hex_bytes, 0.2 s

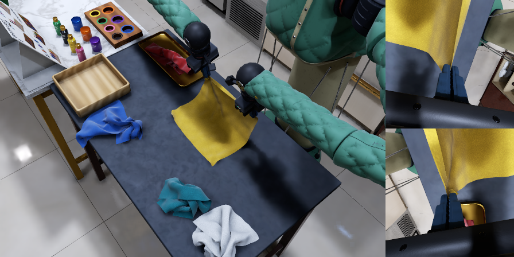R 54 968 952, 18 97 14, -77 23 -59, 2. L 209 950 748, 18 97 14, 77 -23 59, 2. Base. Camera 1104, 0 81 58, 100 0 0

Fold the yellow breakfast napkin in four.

7FA8DB7FA8378027FFF358156F27F17D07F47FDFFF800800800
